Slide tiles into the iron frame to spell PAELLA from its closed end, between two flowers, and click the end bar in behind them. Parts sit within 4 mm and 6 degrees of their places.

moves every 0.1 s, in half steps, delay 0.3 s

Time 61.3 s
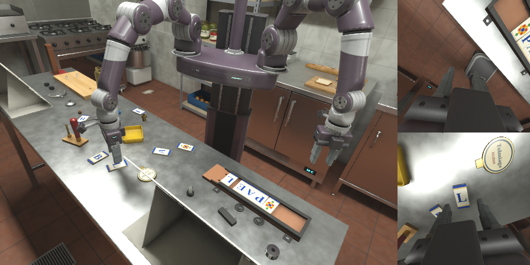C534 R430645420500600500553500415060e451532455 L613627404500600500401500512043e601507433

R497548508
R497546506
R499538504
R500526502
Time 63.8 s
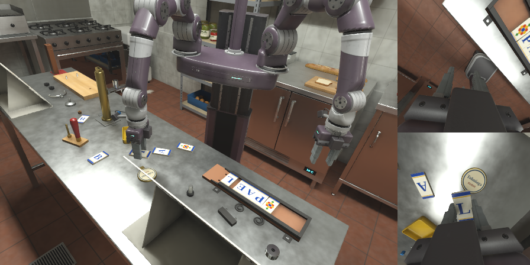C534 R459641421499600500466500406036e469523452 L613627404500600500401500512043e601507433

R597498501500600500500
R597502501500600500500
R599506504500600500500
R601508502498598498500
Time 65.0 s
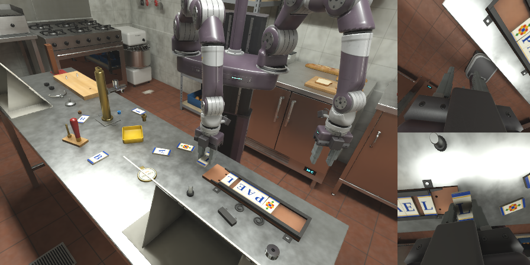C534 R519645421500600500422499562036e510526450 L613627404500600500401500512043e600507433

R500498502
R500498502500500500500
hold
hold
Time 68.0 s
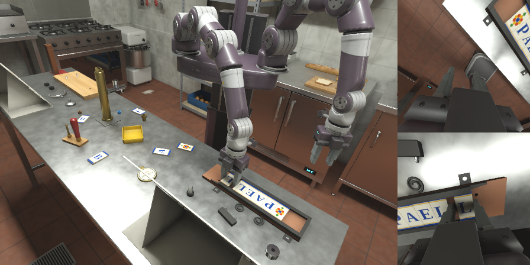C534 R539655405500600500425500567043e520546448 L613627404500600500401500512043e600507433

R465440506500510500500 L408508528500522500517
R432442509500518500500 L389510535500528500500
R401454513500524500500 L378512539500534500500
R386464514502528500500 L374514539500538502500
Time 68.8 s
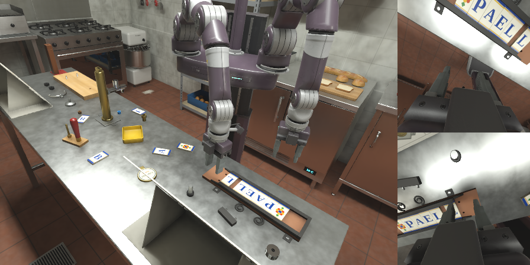C534 R516640408501600500440501580043e505526447 L578631414501600500410501543060e575507432

R380474517502534502500 L374516539500548502500
R380474515502534502500 L374516539500548502500
R380474515500532502500 L374516539500550502500
R382474514500530502500 L374516539500550502500
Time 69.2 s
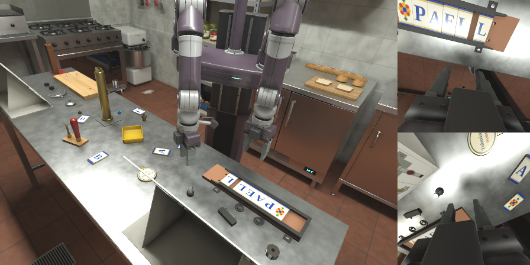C534 R492635411501600500461501592043e489519449 L553634422501600500429501570060e555510436

R386476514500528500500 L376514539502548502500
R397478512502522500500 L374514539502548502500
R415480511502516502500 L375516537502546502500
R442486509500510502500 L375516537500544502500
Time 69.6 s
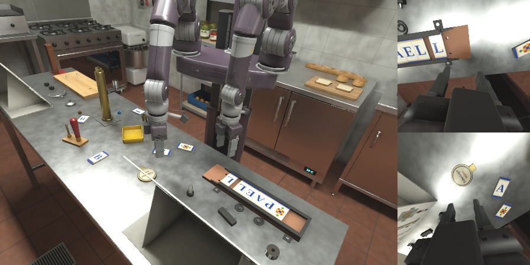C534 R470631413501600500480501598043e477516451 L530638428501600499454501589060e540513441

R465492505500506502500 L377514537502542502500
R484494501 L377514537502538502500
R496496501 L381516536502534502500
L394514532501528504500
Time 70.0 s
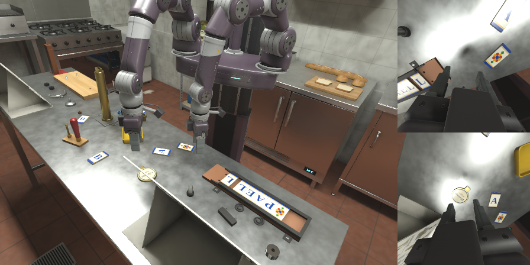C534 R452627415501600500492500600043e466514454 L504641436502600499485501599060e525519450

L413510527501522504500
L438506519500514502500
L464502510500508502500
L485500506
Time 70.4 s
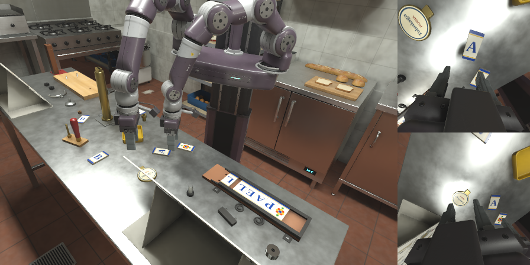C534 R449627416501600500493500600043e465514455 L477645444501600500512500599060e512531459

hold
hold
L502498500
hold
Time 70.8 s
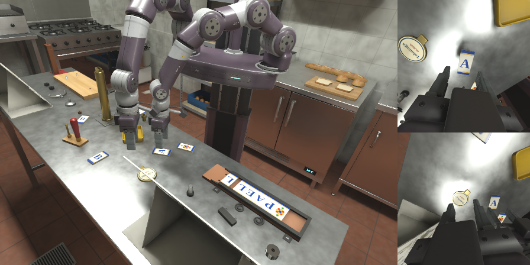C534 R449627416501600500493500600043e465514455 L470645446501600500517500599060e510533460

hold
R504498501 L504500501
R506498501 L504500499
R506498501 L504498499
hold
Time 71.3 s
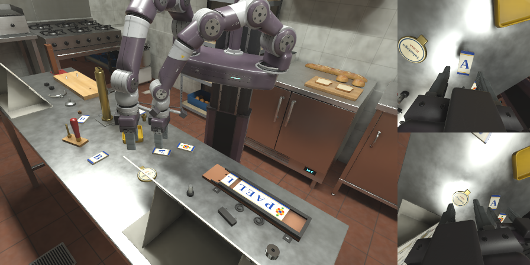C534 R449627416501600500493500600043e465514455 L470645446500600500517500599060e510533460

hold
hold
L501508504500500500494
L501518506
L501534508
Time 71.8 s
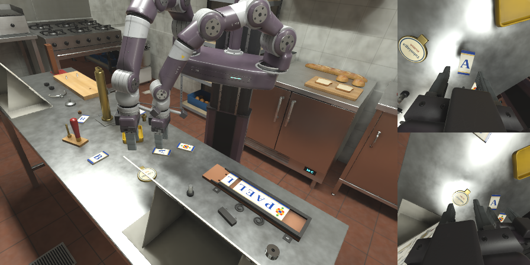C534 R450627415501600500493500600043e465514455 L470645446500600500517500599060e510533460

L501542508500498502500
L501542506
L500534502
L502524500
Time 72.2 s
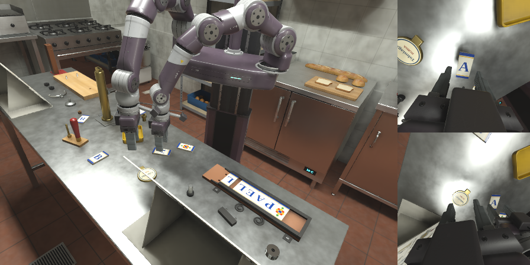C534 R450627415501600500493500600043e465514455 L470651447501600500517500599054e509537460

L504514501
hold
hold
hold
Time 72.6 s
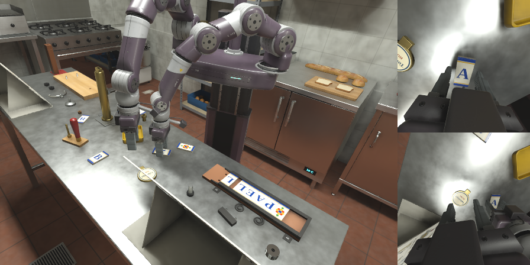C534 R450627415501600500493500600043e465514455 L469658447500600500516500599054e508544460

L502498502500500500475
hold
hold
hold
L502494500
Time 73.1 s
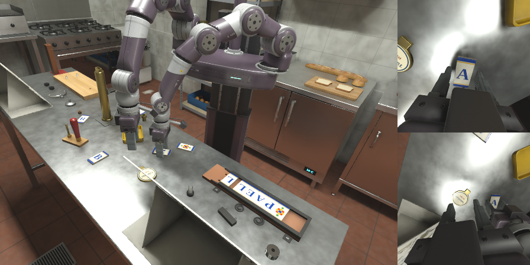C534 R450627415501600500493500600043e465514455 L470658447500600500516500599053e508545460

L502486500
L509464497500496500504
L517436493500488500500
L544426481500474500500
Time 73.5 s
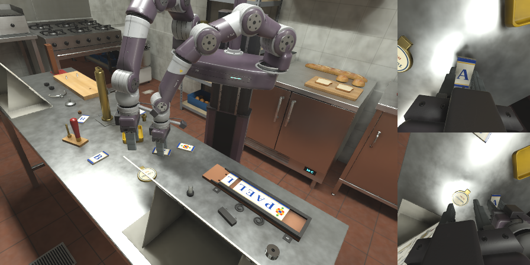C534 R450627415501600500493500600043e465514455 L469658447500600500516500599036e508545460

L585438463500454500500
L615458450500438498500
L627476443500428498500
L629492442500424498500
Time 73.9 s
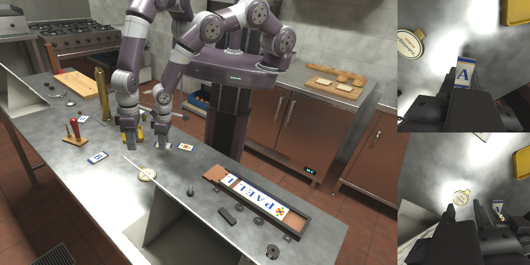C534 R450627416501600500493500600043e465514455 L475646444499600500503500600036e514529457

L629504444500424498500
L618508448498434498500
L602510456498450498500
L578510466498466498500
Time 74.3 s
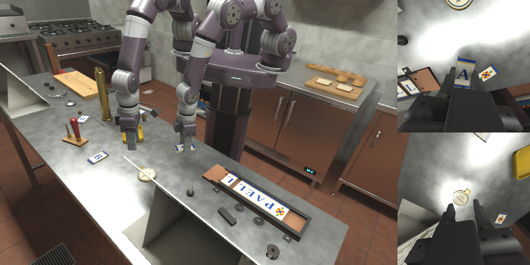C534 R450627415501600500493500600043e465514455 L501642432499600501453499588036e526521446

L552506478500478498500
L530502489500488498500
hold
L504500501
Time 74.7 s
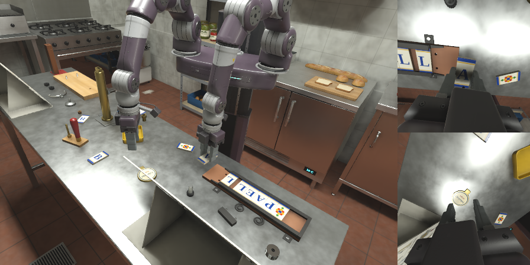C534 R450627415500600500493500600043e465514455 L520644423500600500427500569036e535521438

hold
hold
L507504495
L512514490
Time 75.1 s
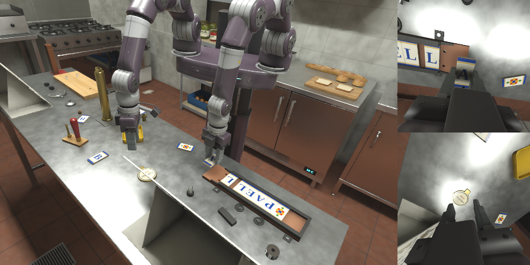C534 R450627415500600500493500600043e465514455 L522645422500600500425500566036e536521437

L515526484498502502500
L515536482
L512538488
L507534495500500500500
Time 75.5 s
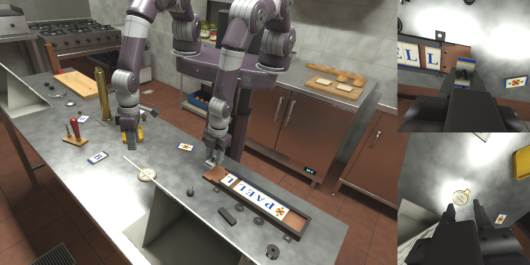C534 R450627415500600500493500600043e465514455 L523647420500600500425500566036e537524435

L502522500
L502512502500500500510
L502504502500500500507
L502502502
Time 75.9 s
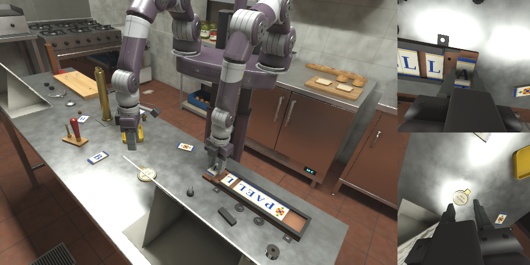C534 R450627415500600500493500600043e465514455 L525654418500600500426500567036e537530432

hold
L502498500
L507498497
L514498490
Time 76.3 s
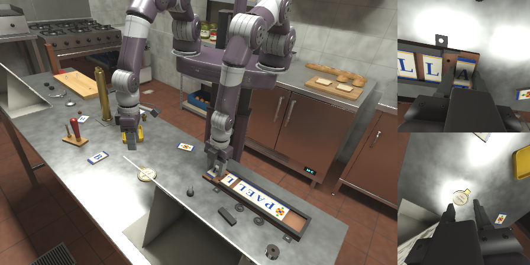C534 R450627415500600500493500600043e465514455 L525656418500600500426500567043e537532432

L526496478
L537496469
L544498463
L544500463
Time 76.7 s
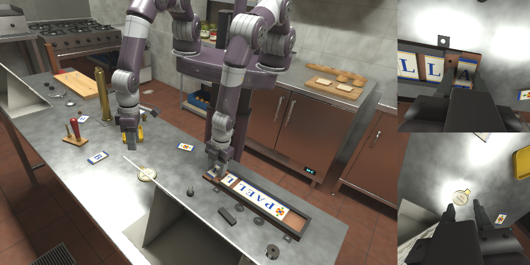C534 R450627415501600500493500600043e465514455 L526656417500600500426500567043e538532431

L535498469
L523498481
L511498492
hold
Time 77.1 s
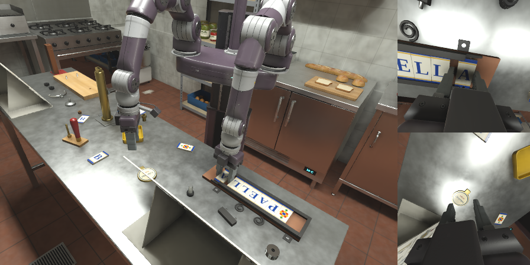C534 R450627415500600500493500600043e465514455 L536656408500600500426499567043e546532425

hold
hold
hold
hold
